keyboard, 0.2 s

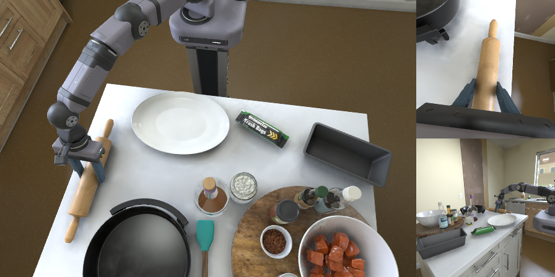R -428 786 194, -13 93 -35, -98 -7 17, 55. Camera 807, -4 92 38, 100 5 0

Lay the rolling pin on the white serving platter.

> r4 x10
